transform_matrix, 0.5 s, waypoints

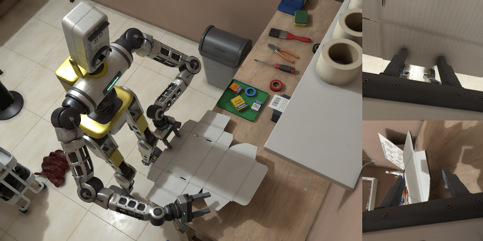R 634 -170 80, 64 73 -22, 21 -45 -87, 75. L 332 40 -11, 34 -1 -94, -4 -100 -1, 60. Base. Camera 901 -566 1560, -33 39 -86, 85 52 -9
right matrix: 0.736 0.212 0.643 0.634 -0.512 -0.448 0.733 -0.170 0.444 -0.869 -0.221 0.080; gripper: 0.075
left matrix: 0.940 -0.044 0.339 0.332 -0.044 -0.999 -0.009 0.040 0.340 -0.006 -0.941 -0.011; gripper: 0.060
base: 0.000 0.000 0.000

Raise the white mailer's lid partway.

right matrix: 0.735 0.213 0.644 0.649 -0.512 -0.448 0.733 -0.133 0.445 -0.868 -0.220 0.083
left matrix: 0.940 -0.041 0.337 0.330 -0.040 -0.999 -0.010 0.040 0.337 -0.004 -0.941 0.005
